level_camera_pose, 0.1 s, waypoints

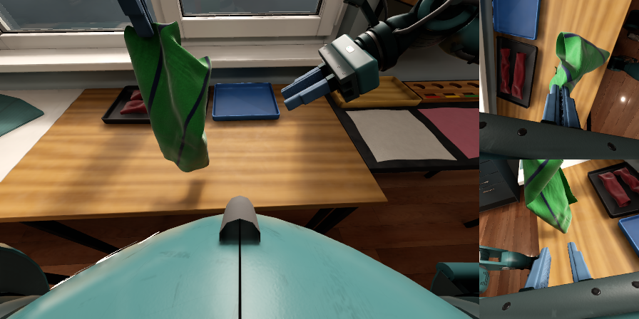R 95 190 300, -82 58 -1, -1 1 100, 27. L -131 75 296, 0 96 28, 0 28 -96, 2. Base. Head 0 52. Camera 433, 0 78 62, 100 0 0
R524548325418558499499501600027 L467519324500596528500528404002 B500500500 E500500

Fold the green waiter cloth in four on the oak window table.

R525546326416555499499501600027 L469517325500595530500530405001
